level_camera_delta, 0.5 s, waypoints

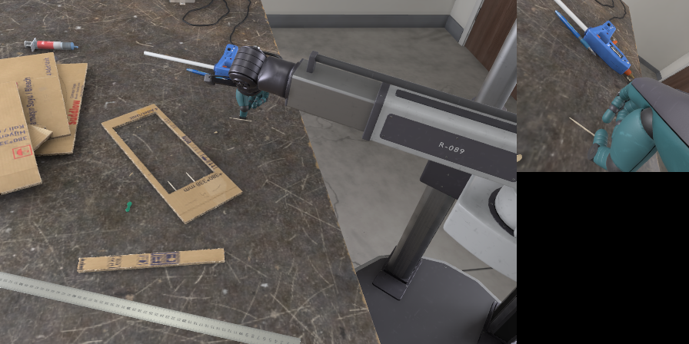R 16 691 912, 0 100 -1, 15 1 99, 0, tips 18 35 104, 19 61 104, 6 36 87, -9 31 79, -18 32 71. Camera 717, 5 70 71, 100 -7 0

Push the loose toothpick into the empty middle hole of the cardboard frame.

R502519501500500500500t500500500i500501500m500500500r500500500l500500501
